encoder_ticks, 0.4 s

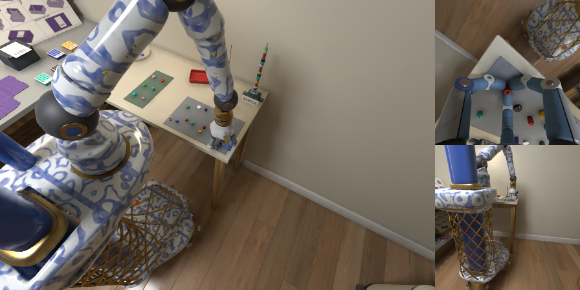R joints 32 45 -6 120 16 16 -152, 363 -236 781, 0 0 -100, -17 99 0, 10, tips 0 -13 132, 11 6 132, -11 7 132. Torso joints 561. Base. Camera -61 -405 1479, 50 21 -84, 47 -88 6
2414,2559,1974,3412,2232,2230,316,10,0,-13,132,11,6,132,-11,7,132,561,0,0,2048

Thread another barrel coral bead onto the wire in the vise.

2405,2531,1965,3419,2225,2251,324,0,0,-8,130,4,3,128,-4,2,128,561,0,0,2048
